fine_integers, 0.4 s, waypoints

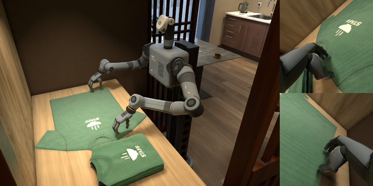R 483 -423 46, 0 0 -100, 100 -2 0, 57, tips 17 10 124, 27 83 125, 6 84 125, -16 84 121. L 495 182 42, 0 0 -100, -100 2 0, 57, tips 17 -10 124, 27 -83 125, 6 -84 125, -16 -84 121. Base. Camera 870 1205 935, -38 -77 -50, -89 45 -1
48340,-42294,4589,22410,22000,-4,5728,1662,968,12370,2687,8321,12473,560,8371,12455,-1590,8386,12101,49456,18245,4210,-22021,22390,0,5742,1684,-987,12367,2689,-8348,12482,560,-8408,12458,-1589,-8374,12095,0,0,0

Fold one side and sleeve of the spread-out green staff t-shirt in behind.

48359,-41920,2357,22404,21996,-11,5720,1645,945,12368,2679,8343,12473,560,8395,12449,-1613,8345,12100,49430,18106,1945,-22022,22397,-14,5780,1693,-951,12368,2701,-8376,12480,560,-8397,12454,-1614,-8351,12094,0,0,0
